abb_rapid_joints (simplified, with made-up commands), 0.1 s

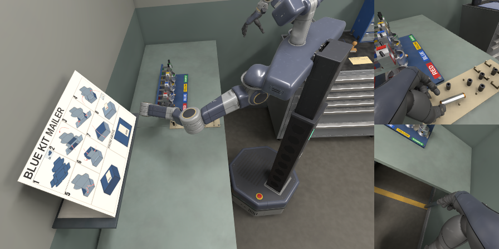R joints 74 81 -56 97 86 -103 -6, 421 -366 243, -23 -11 -97, 87 41 -26, 96, tips 15 -12 123, 21 106 124, 4 106 125, -13 107 122, -28 104 102. L joints 58 79 -101 47 133 -89 -67, 463 351 49, -44 -23 -87, -50 86 2, 10, tips 15 -29 125, 15 -64 125, 7 -43 75, -10 -40 66, -22 -39 60. Torso joints 590. Base. Camera -249 936 1074, 47 -43 -77, -75 -66 -9
T_ROB_R: MoveAbsJ [73.9,80.7,-55.9,96.6,85.9,-102.7,-6.2], v10, fine, tool0;
T_ROB_R: g_MoveTo 96.0;
T_ROB_R: Set_thumb [15.0,-12.0,123.1];
T_ROB_R: Set_index [21.1,105.7,124.2];
T_ROB_R: Set_middle [4.0,106.3,125.3];
T_ROB_R: Set_ring [-12.5,106.7,121.6];
T_ROB_R: Set_little [-28.2,104.4,102.2];
T_ROB_L: MoveAbsJ [58.2,78.9,-101.4,46.6,132.9,-88.7,-66.6], v10, fine, tool0;
T_ROB_L: g_MoveTo 9.6;
T_ROB_L: Set_thumb [15.0,-29.2,124.5];
T_ROB_L: Set_index [15.4,-64.2,125.2];
T_ROB_L: Set_middle [6.6,-43.3,74.6];
T_ROB_L: Set_ring [-9.7,-40.1,65.8];
T_ROB_L: Set_little [-21.6,-39.0,59.6];
Set_torso [590.0];
Set_base [0.0,0.0,0.0];

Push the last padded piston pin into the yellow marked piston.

T_ROB_L: MoveAbsJ [58.6,78.5,-101.5,47.2,132.6,-88.2,-66.6], v30, fine, tool0;
T_ROB_L: g_MoveTo 9.1;
T_ROB_L: Set_index [14.6,-64.1,125.6];
T_ROB_L: Set_middle [6.6,-43.3,74.7];
T_ROB_L: Set_ring [-9.8,-40.1,65.9];
T_ROB_L: Set_little [-21.4,-39.0,59.7];
Set_base [-0.1,0.0,0.0];
